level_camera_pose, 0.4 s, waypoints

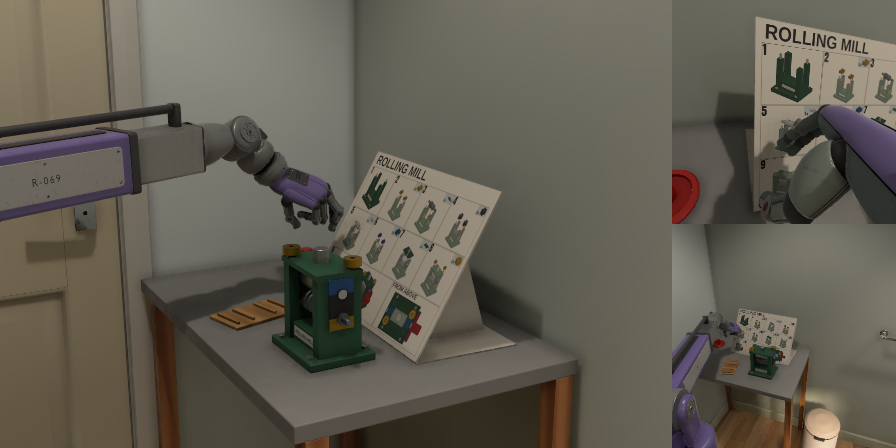R -43 416 1653, 9 90 42, 99 -3 -15, 53, tips 15 13 122, 24 81 123, 6 81 123, -9 31 79, -18 32 71. Base. Camera 555, 0 25 97, 100 1 0
R489604663509590542599497485053t500500500i500500500m500500500r500500500l500500500 B500500500

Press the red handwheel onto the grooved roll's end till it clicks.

R484613687509590543599497485054i500501500m500500499r500500499l501501500
